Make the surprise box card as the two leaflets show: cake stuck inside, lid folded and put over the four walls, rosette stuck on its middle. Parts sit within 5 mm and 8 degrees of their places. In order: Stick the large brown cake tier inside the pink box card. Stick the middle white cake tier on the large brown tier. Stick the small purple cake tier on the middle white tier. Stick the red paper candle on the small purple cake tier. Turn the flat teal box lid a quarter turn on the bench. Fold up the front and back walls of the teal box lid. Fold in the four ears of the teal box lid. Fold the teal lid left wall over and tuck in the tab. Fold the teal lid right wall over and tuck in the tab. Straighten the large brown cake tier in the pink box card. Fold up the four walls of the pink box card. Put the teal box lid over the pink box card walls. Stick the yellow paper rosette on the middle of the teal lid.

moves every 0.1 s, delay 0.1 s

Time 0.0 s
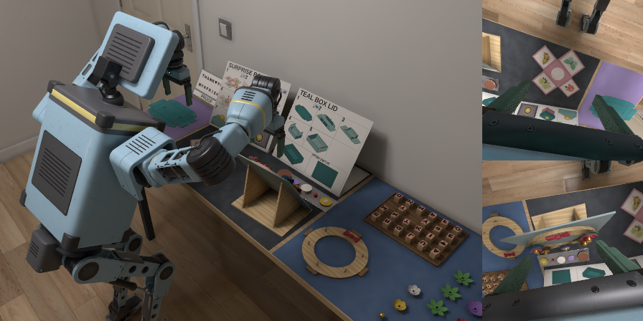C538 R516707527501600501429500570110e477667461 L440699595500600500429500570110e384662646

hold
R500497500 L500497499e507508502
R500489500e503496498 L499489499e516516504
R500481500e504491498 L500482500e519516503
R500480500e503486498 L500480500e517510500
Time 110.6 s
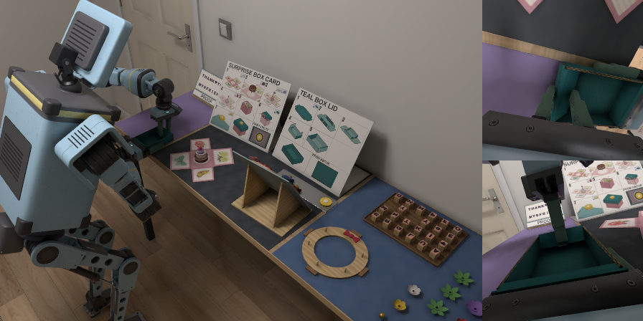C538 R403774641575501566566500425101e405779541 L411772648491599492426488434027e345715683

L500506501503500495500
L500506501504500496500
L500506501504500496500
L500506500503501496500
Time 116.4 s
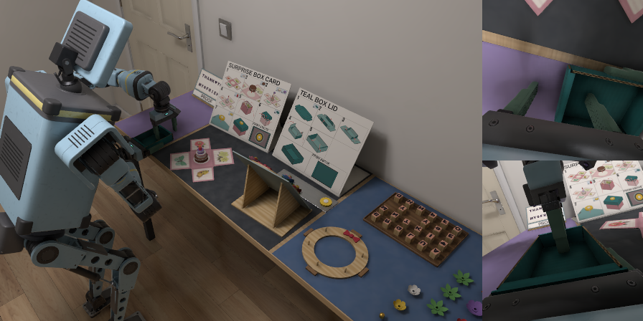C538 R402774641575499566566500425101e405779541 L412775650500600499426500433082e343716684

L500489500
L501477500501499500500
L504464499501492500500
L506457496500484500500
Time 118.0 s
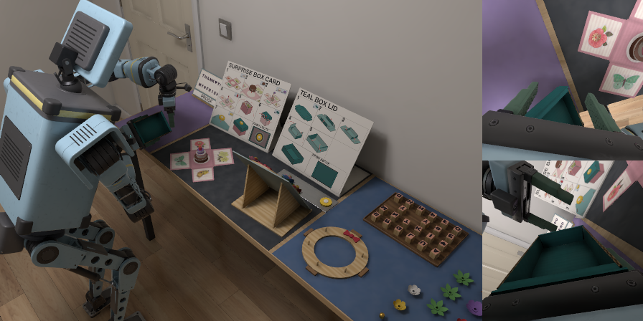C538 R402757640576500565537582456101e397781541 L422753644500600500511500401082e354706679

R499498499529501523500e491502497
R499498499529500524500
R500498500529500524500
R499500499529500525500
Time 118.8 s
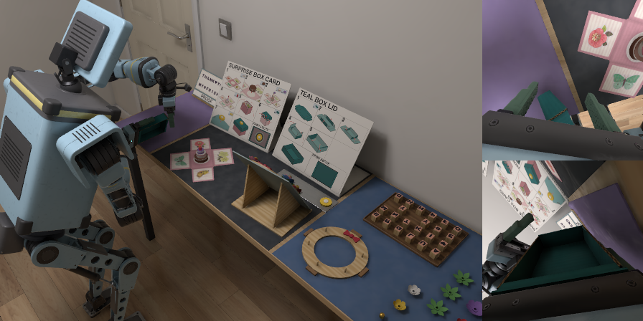C538 R401757640576500565468587537101e388783537 L422753644500600500511500401082e354707679

R499510499529500524500e494501495
R499511499529500525500e494501494
R499514499529500525500e494502494
R500515499527500523500e495501494
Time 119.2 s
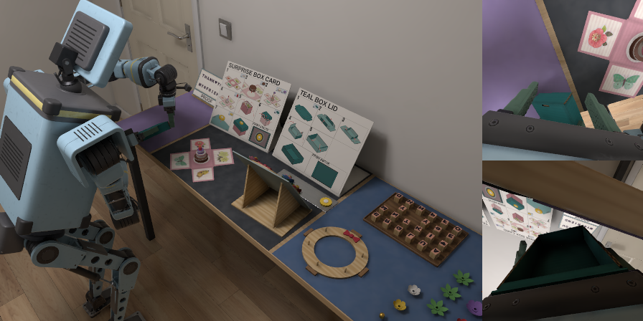C538 R401761639576500565442546567101e385783534 L422753644500600500511500401082e354706679

R500517499523500519500e497501494
R499516499517500514500e498501495 L500500500
R499515500509500508500e499501497
R500511500e500500498
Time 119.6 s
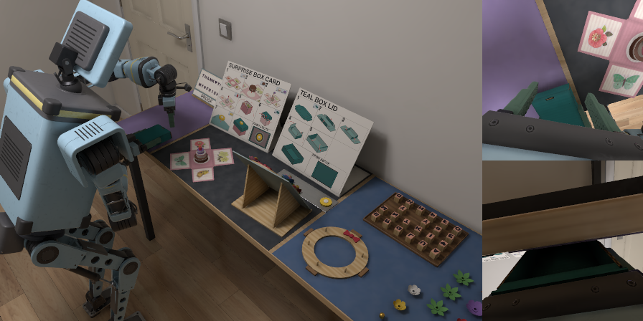C538 R401768639576500565435505576101e384784531 L422753644500600500511500401082e354706679

R500506500501500501500e501500499
hold
R500502500
hold
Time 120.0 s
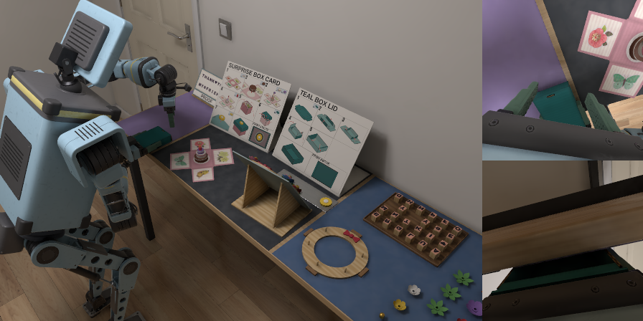C538 R401770639576499565435500576101e384784531 L422753643500600500511500401082e354707679

R500502500499500501510
hold
hold
hold
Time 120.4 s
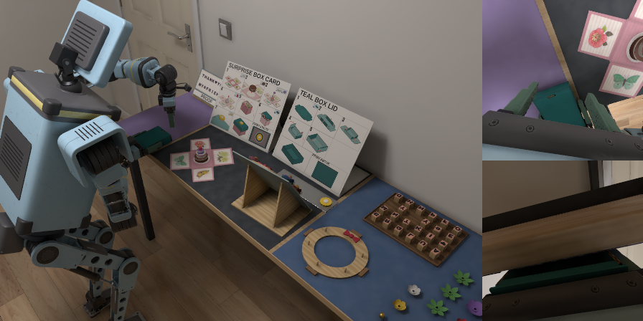C538 R401771639576500565435500576110e384784531 L422753644500600500511500401082e354707679

R498500498
R490500492
R482500485
R476500481
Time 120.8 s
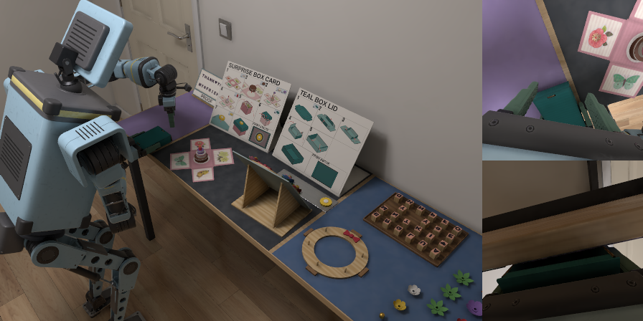C538 R398771637576500565435500576110e383784530 L422753644500600500511500401082e354707679

R474500479
R473499478
R474499479e489500486
R477500481e493500489
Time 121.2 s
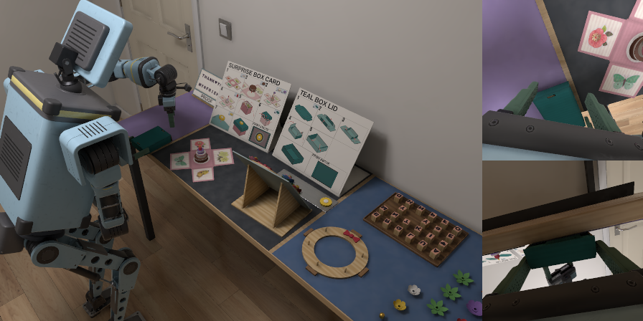C538 R387771627576500565435500576110e378785523 L422753644500600500511500401082e354707679

R482500485e499500494
R489500491e501500498
hold
hold
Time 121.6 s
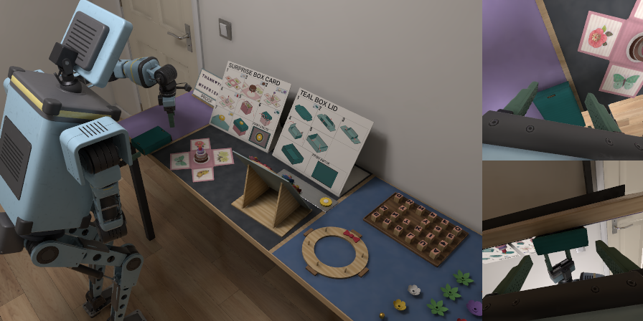C538 R381771622576500565435500576110e376785519 L422753644500600500511500401082e354706679

hold
B500498500
B500494500
B500489500
B500484500
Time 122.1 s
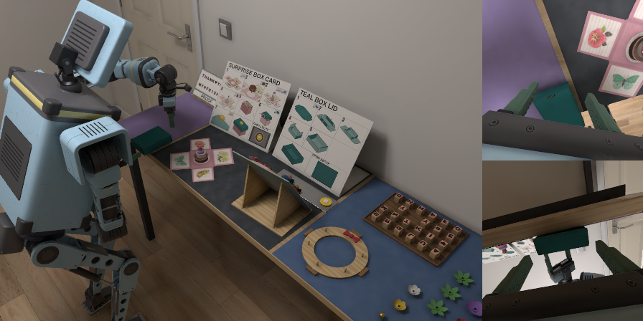C538 R381771621576500565435500576110e377785519 L422753643500600500511500401082e355707678

B500478500
B500473500
B500470500
B500467500
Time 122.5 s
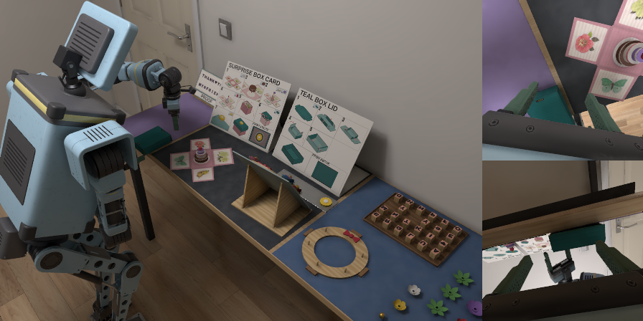C538 R387771615576500565435500576110e383785512 L428753636500600500511500401082e360707671

B500465500
B500464500
B500464500
B500464500
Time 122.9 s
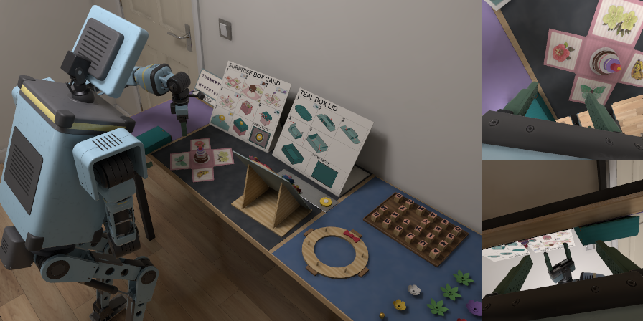C538 R397771603576500565435500576110e392785501 L438753625500600500511500401082e370707660

B500466500
B500468500
B500472500
B500475500
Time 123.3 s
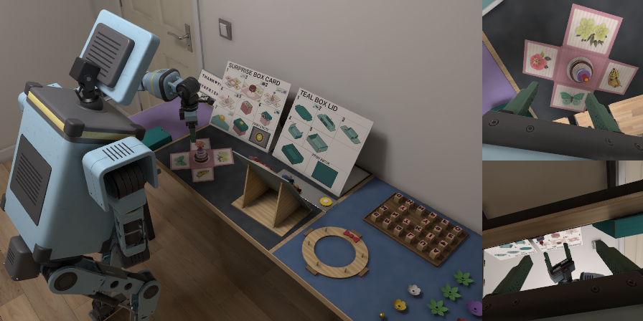C538 R407771592576500565435500576110e402785489 L448753613500600500511500401082e380706649

B500480500
B500485500
B500490500
hold
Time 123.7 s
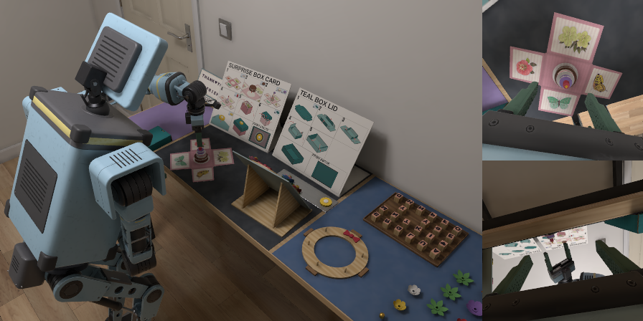C538 R413771585576500565435500576110e408785483 L454753606499600500511500401082e385706642

hold
hold
hold
hold
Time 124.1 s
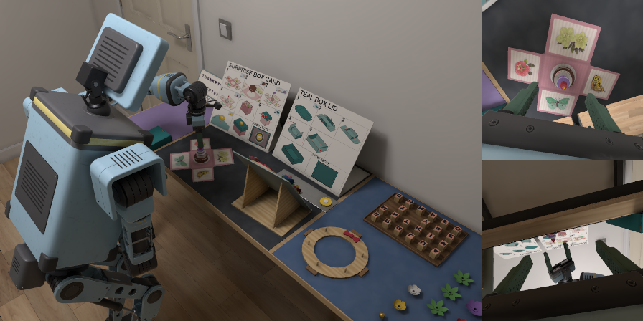C538 R413771584576500565435500576110e409785482 L454753606500600500511500401082e386706641

L500514499
L499529499
L499539499
L500540499
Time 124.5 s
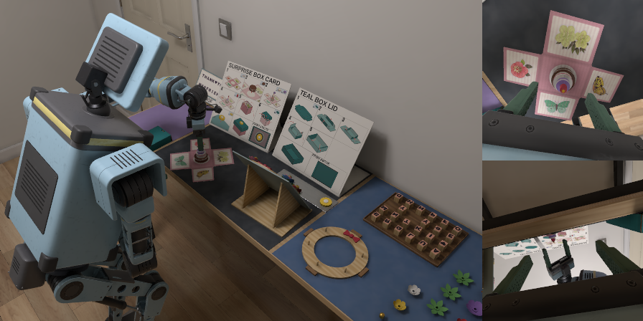C538 R413771584576500565435500576110e409785482 L454759606499600500511500401082e386710641

L500535499
L500525500
L500514500
hold
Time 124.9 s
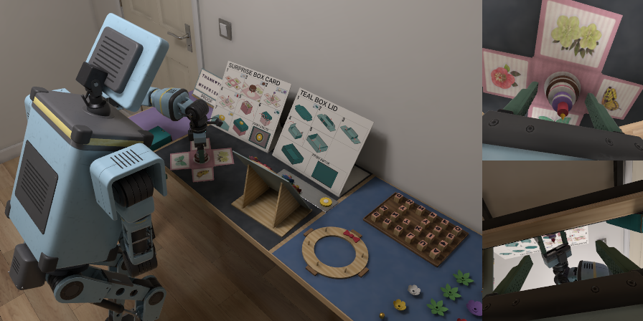C538 R413771584576500565435500576110e409785482 L454773605499600500511500401082e385717640

hold
hold
hold
L500500500500500500470
hold
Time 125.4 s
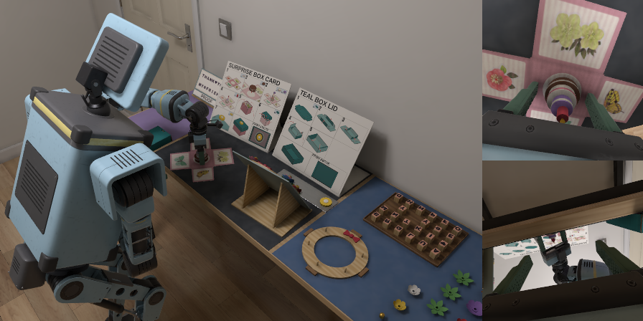C538 R413771584576500565435500576110e409785482 L454775605500600500511500401082e385718640

hold
hold
R500501500499500499500 L499499500500501500500
R500504499492501495500 L496496498500504500500
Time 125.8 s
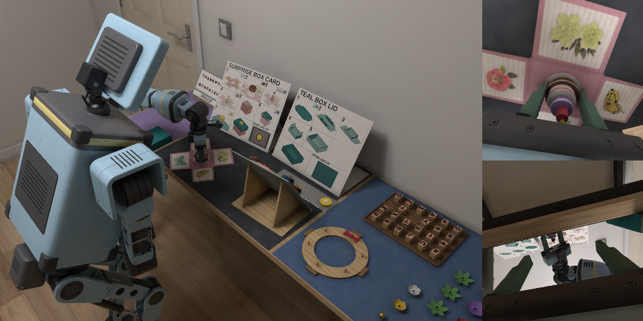C538 R413771584576500565435500576110e409785482 L454775605500600500511500401054e385718640

R501508498483501489500 L492494495500508500500
R501513498475502484500 L488495492500512500500
R502516497471502481500e502500503 L486498490500515500500
R502516496469503480500e503500505 L485500490500516500500
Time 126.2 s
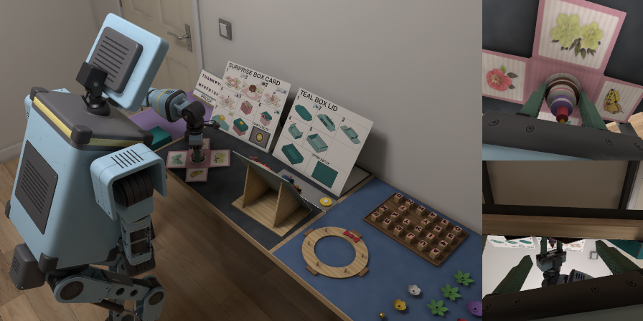C538 R414775583578503563440533573110e407784481 L450773603500600500497500400054e384717641

R502516496468503480500e499500503 L485500490500516500500
R501515497468503480500e500500505 L485500490500516500500
R502515496468503479500e501500507 L485500490499517501500
R503513496469504478500e498499506 L485500490499517501500
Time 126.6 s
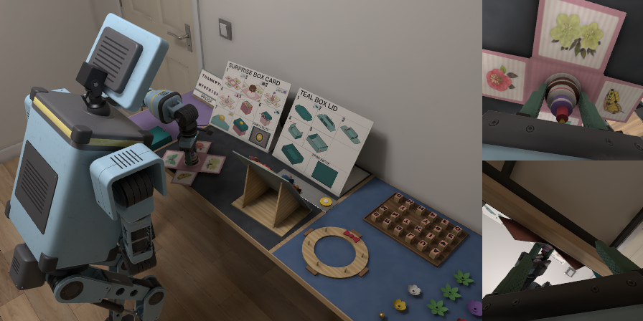C538 R414782582582506557460578549110e408784483 L444773598500600500473501404054e381717643

R503512496470505478500e499499509 L485500490500516500500
R502511495470506477500e501499511 L485500490500516500500
R502511495471507476500 L485500490500516500500
R502510496471507476500 L485500490500516500500
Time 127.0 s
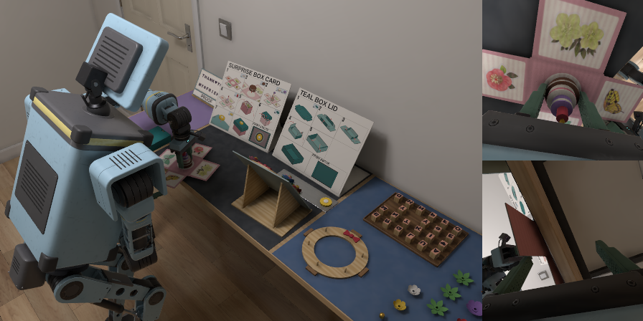C538 R416787580588500548495599510110e408784487 L438773594500600500450500413054e379717644

R502509496471506477500e502499509 L485500490500516501500
R502509496471506476500e506500509 L485500490500516501500
R502507496472506475500e505500507 L486501490500515500500
R501504497473505474500e501500501 L489504493499512500500
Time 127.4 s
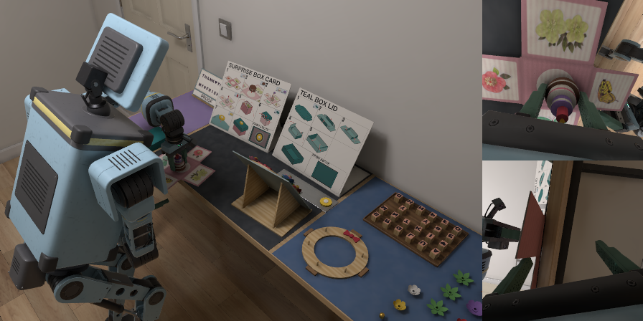C538 R416791578590486542530590468110e408784491 L431773589500600500431500427054e378716645

R500501498474504473500e503500498 L493507495499508500500
R500501498474503473500 L496506497500504500500
R500500498475503472500
R500500498475503472500
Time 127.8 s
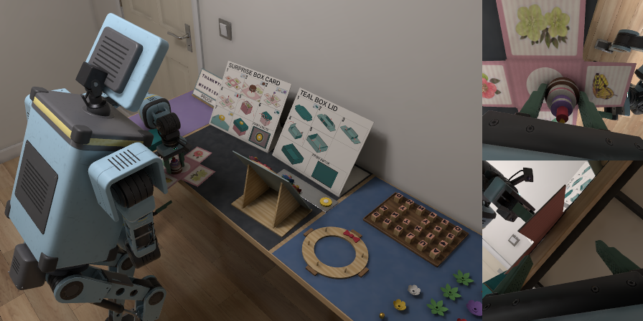C538 R417791577583467546556554437110e410784491 L429775588500600500424500435054e377717645

R499501499476502473500
R499501499479502477500
R499501500484502482500
R499500500491501490500
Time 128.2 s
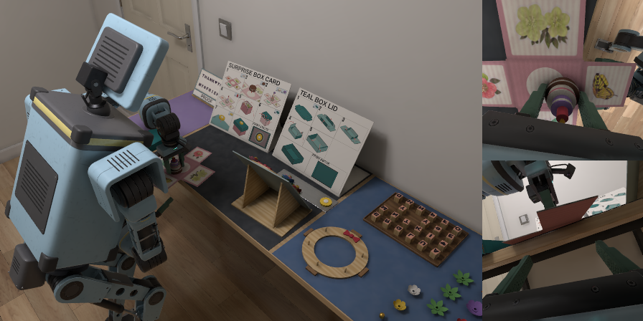C538 R416791577569454556565507425110e416785487 L429775587500600500424500435054e377717645

R500500500
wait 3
R500500500
R499500500
hold
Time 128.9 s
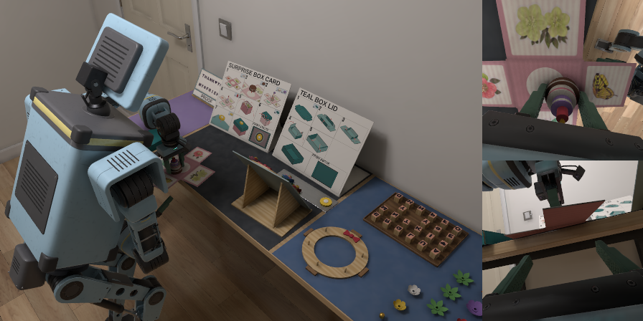C538 R416791577567453558565500424110e417785486 L429775587500600500424500435054e377717645

hold
hold
L501496501500499501500
L503492502500498501500
L505493503500496500500
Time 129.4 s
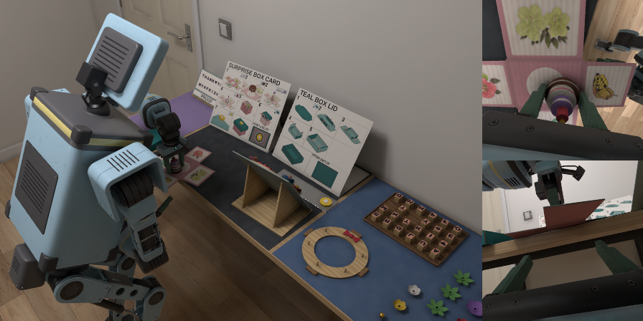C538 R416792577567453558565500424110e417785486 L429774588500600500425500434054e378717645

L506497504500494500500
L507499505500493500500
L507500505500493500500
L507500504500493500500
